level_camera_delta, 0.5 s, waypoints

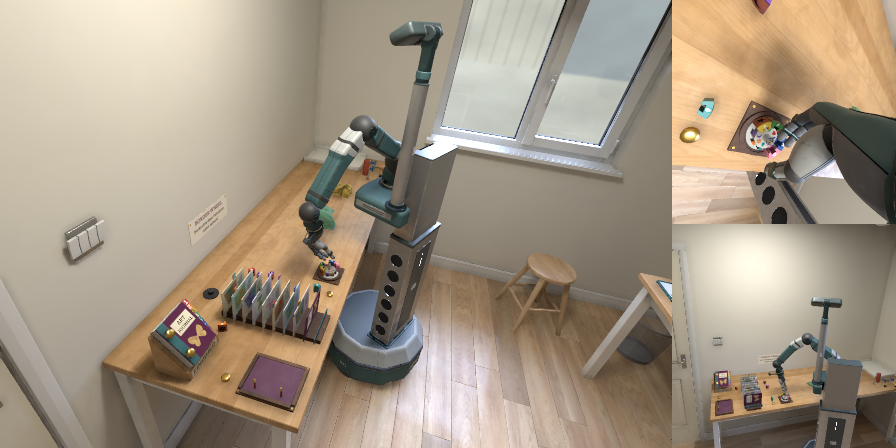R 48 868 1122, 71 69 -12, -49 61 62, 38, tips 15 20 125, 21 73 125, 4 73 125. Base. Camera 967, 5 53 84, 100 -9 0

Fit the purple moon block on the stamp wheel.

R479495493472429492499t500500500i500499500m500500500 B500500500
